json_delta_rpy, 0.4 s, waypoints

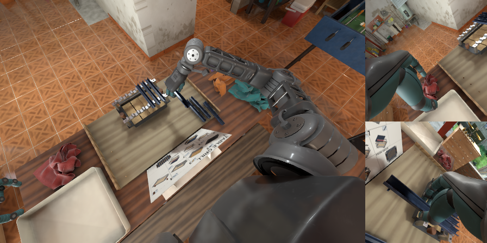R 468 -320 1096, 11 -13 -98, 21 97 -10, 18, tips 15 30 124, 24 63 125, 7 63 126, -10 43 56. L 501 286 1255, 0 0 -100, -93 37 0, 40, tips 15 -9 124, 15 -84 125, 7 -43 74, -10 -40 66. Base. Head -50 68. Camera 196 -44 1659, 24 -29 -93, -77 -64 0

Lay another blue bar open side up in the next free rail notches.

{"right": {"position": {"x": 125.2, "y": 75.6, "z": 1.2}, "grip": 0.03, "thumb": {"thumb_x": 1.9, "thumb_y": 20.6, "thumb_z": -7.2}, "index": {"index_x": -1.6, "index_y": -10.8, "index_z": -3.5}, "middle": {"middle_x": -0.5, "middle_y": -10.3, "middle_z": -4.3}, "ring": {"ring_x": 0.0, "ring_y": 0.0, "ring_z": -0.1}}, "left": {"position": {"x": 0.1, "y": 0.2, "z": 0.1}, "rotation": {"roll": -0.1, "pitch": 0.0, "yaw": 0.0}, "thumb": {"thumb_x": 0.0, "thumb_y": -0.1, "thumb_z": 0.0}, "index": {"index_x": -0.7, "index_y": -0.1, "index_z": -0.1}, "middle": {"middle_x": -0.4, "middle_y": -0.3, "middle_z": -0.3}, "ring": {"ring_x": 0.0, "ring_y": -0.4, "ring_z": -0.7}}, "base": {"forward": -0.1, "left": -0.2, "turn_left": 0.0}}
